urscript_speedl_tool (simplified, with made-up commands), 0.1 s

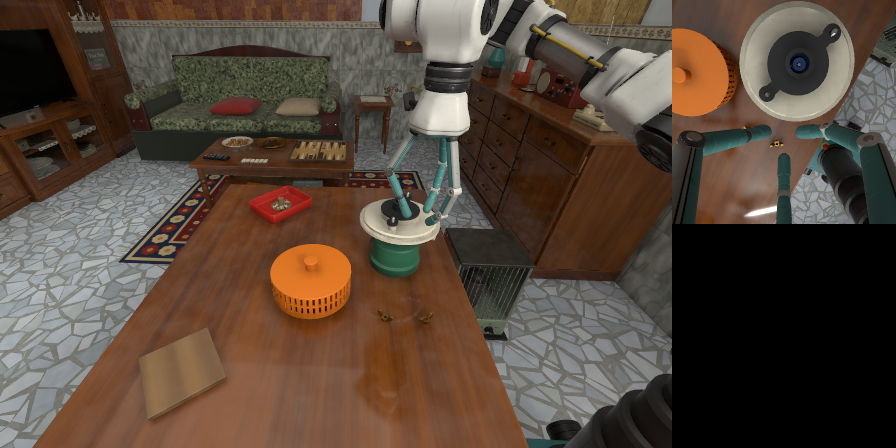R 152 282 456, 0 100 1, 99 0 -13, 32, tips 0 -23 199, 19 11 199, -19 11 199. Base. Camera 470, 0 56 83, 100 0 0

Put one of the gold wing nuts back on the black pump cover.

speedl(in_tool([-0.168, 0.045, 0.147, 0.03, -0.04, -0.22]), a=5)
rq_move(200)
set_thumb([0.000, 0.000, 0.000])
set_index([0.000, 0.000, 0.000])
set_middle([0.000, 0.000, 0.000])
set_base([0.000, 0.000, 0.00])
